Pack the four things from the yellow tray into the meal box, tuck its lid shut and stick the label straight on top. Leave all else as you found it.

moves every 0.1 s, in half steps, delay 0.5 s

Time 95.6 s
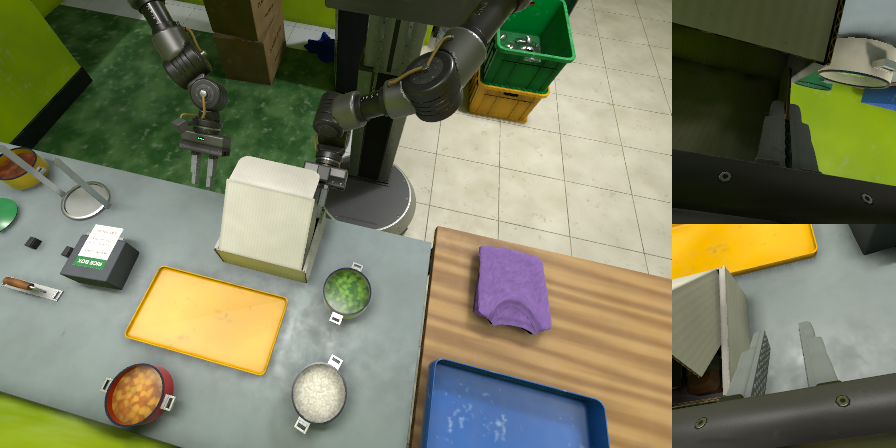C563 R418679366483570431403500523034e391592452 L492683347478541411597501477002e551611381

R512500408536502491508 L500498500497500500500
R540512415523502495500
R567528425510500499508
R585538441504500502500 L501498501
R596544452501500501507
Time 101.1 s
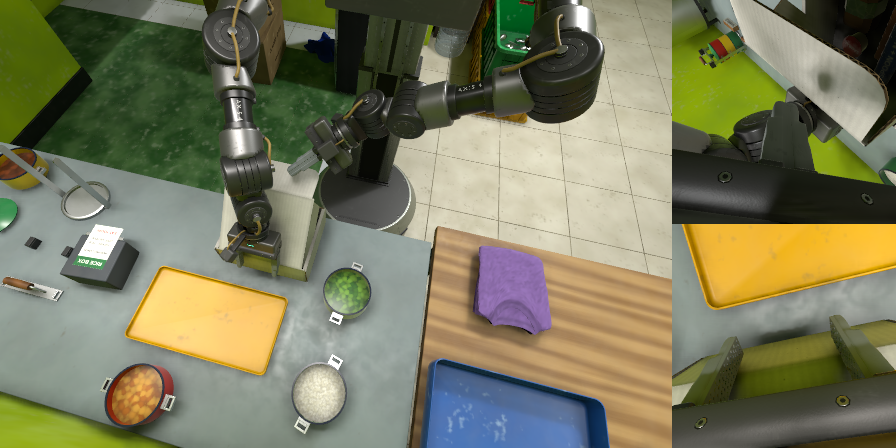C563 R457697317492595470403499525080e454601391 L478651358419550470558567454000e588585355

L496540504e487524510
L497540503
L496544504
L496544501
L494542494499498499500
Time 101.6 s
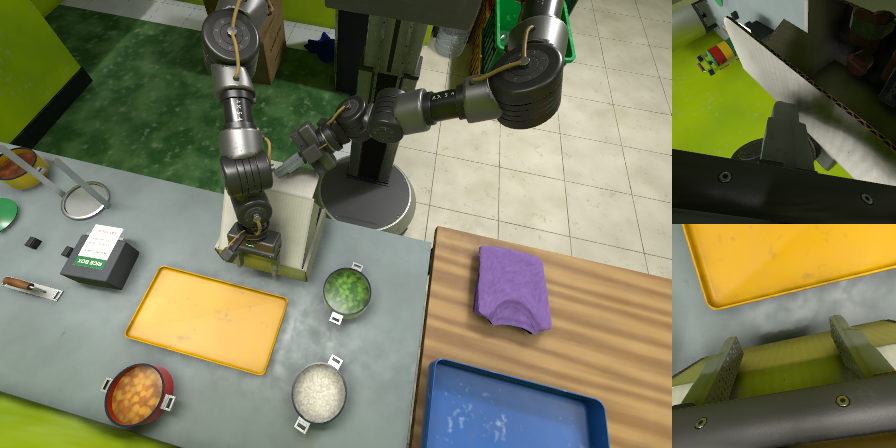C563 R457697317492595470403499525080e454601391 L470659361419550470558567454000e580592358

L495532486
L495524480
L495522483
L497524489
L500530497
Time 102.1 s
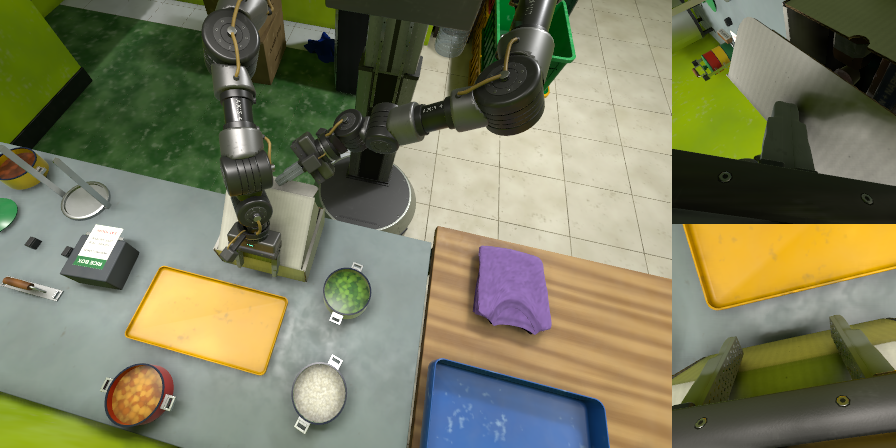C563 R457697317492595470403499525080e454601391 L469669362419550470558567453000e577600361

L501534501
L501540507e507546516
L503542509
L504542510
L503538509
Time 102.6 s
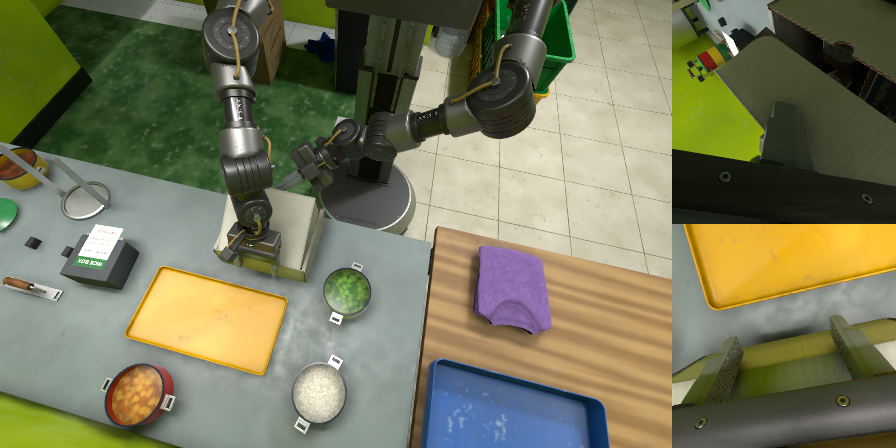C563 R457697317492595470403499524080e454601391 L469674361419550469558566453000e576604363

L501532507
L501524504
hold
hold
hold
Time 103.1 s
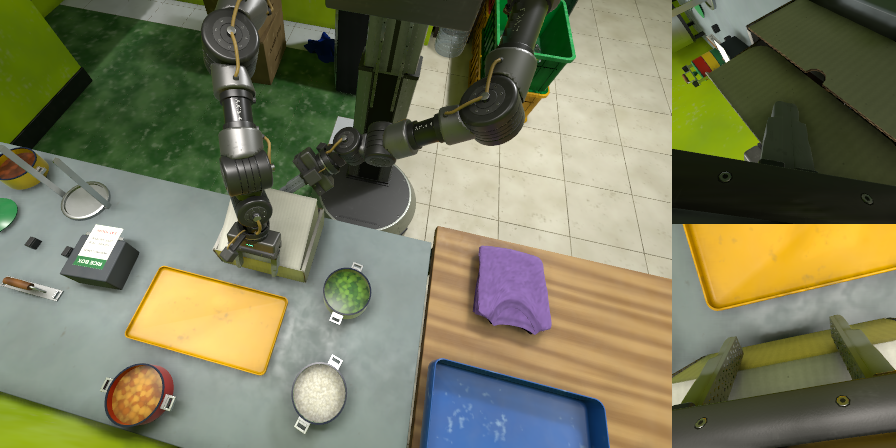C563 R457697317492595470403499525080e454601391 L470684364419550469559566453000e577613367

R500494497501500499500
R500482494
R499460493501500499500e492464491
R500442503503500500500
R508442534504500499500
R518452571507500499500
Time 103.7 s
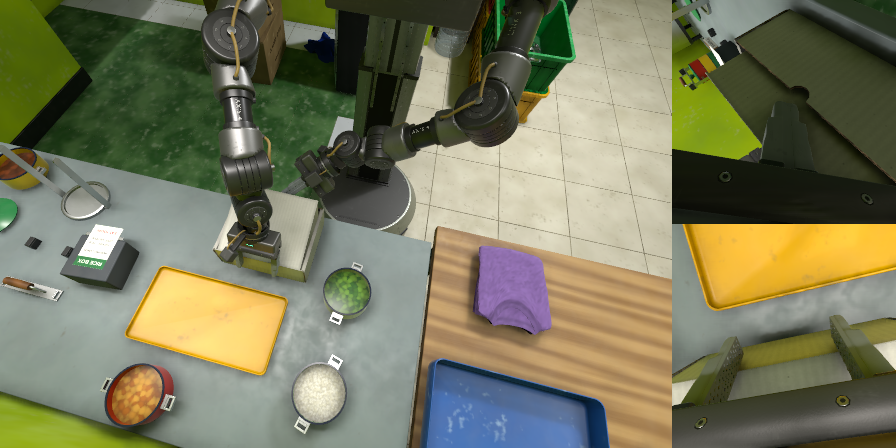C563 R457697317492595470403499525080e454601391 L470687365419550469559566453000e577616368

R522462592506500497500
R523466597506500497500
R521480588506500497500
R520494573
R513510548504500499500
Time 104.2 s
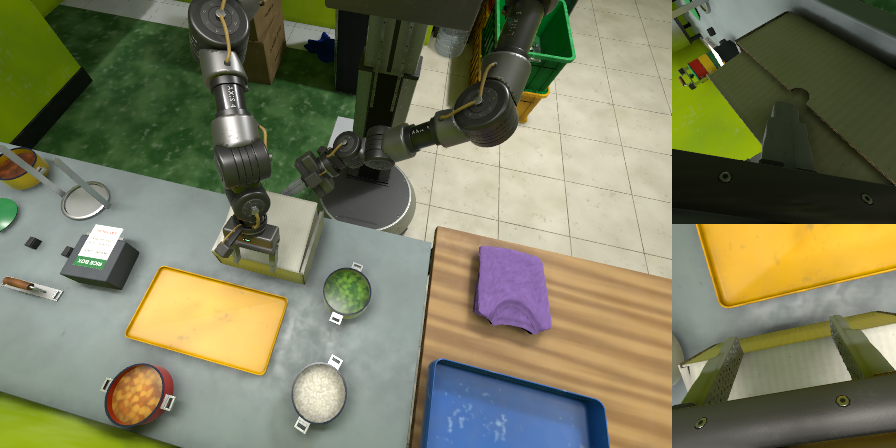C563 R458688318492596472403499524080e449592391 L470687365419550469559566454000e576616368

R509518527
R503514509 L506500506
R500508503 L514500514e520512500
R500508500 L531496526e537520498
R501516504 L549492534
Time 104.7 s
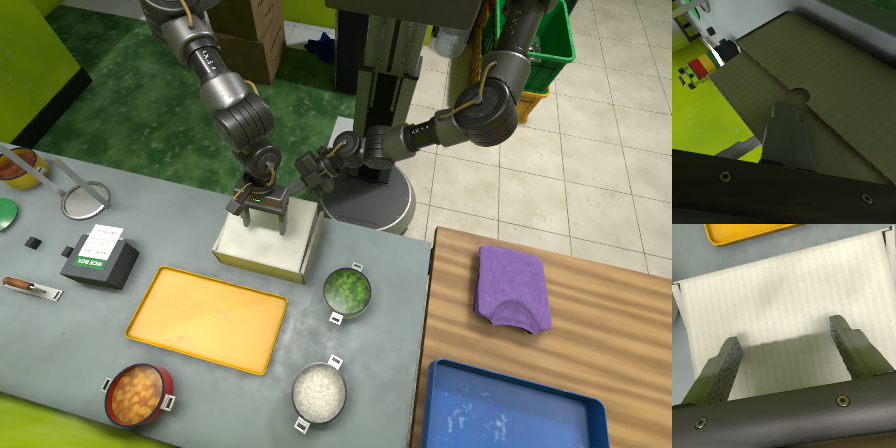C563 R463681341494597475403500524080e431586398 L470687365419550469559566454000e577616368

R503528506 L569486528
R503536506 L582484516e585508485
R501536504 L582484505e591508488
R500530503 L572486500e577502490
R501524501 L550486500e550494491
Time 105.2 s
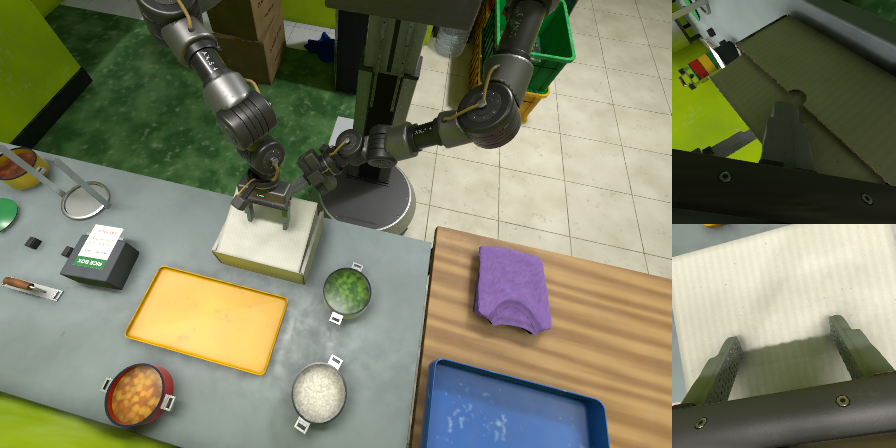C563 R463684343494597476403500525080e431588399 L474687368419550469559566454000e583618367

R499522501 L531494501e530496494
L513498502e514498497
L506500500e504498499
hold
hold
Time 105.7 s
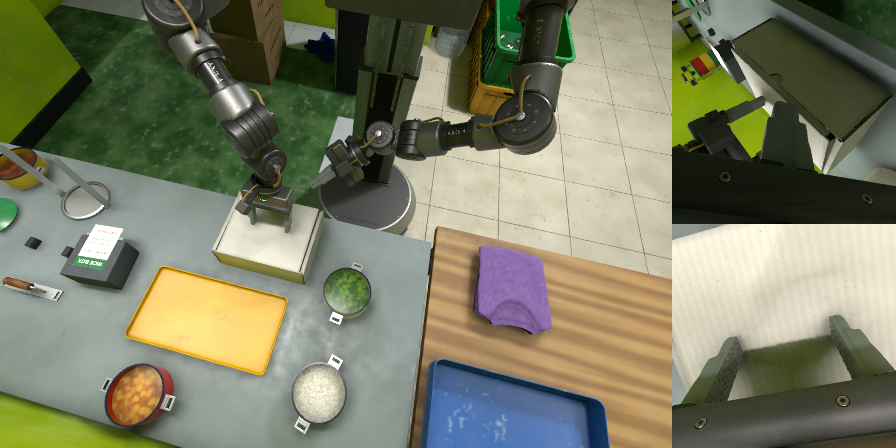C563 R464691344494597476403500525080e432593399 L492683371419550469559566454000e600618364

hold
hold
hold
L497500497
hold
